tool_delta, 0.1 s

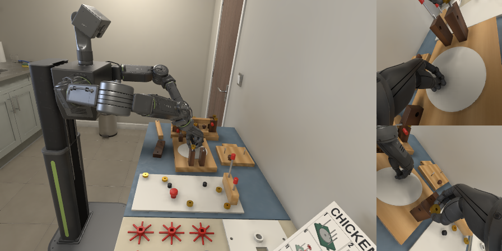R 69 473 843, 0 100 0, 93 0 37, 19, tips 12 23 105, 20 54 106, 5 54 106, -9 36 47, -18 35 43. L 80 573 1010, 2 100 0, -78 1 62, 0, tips 11 -53 99, 19 -36 99, 3 -37 100, -10 -39 100, -23 -72 92. Base. Camera 1469, 4 41 91, 100 -10 0

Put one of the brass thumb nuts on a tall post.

R499502496500500500485t501509498i499494498m500497499r500500500l500500500 L499501514498501500501t508475474i497517492m501507497r499497502l501499500 B500500500
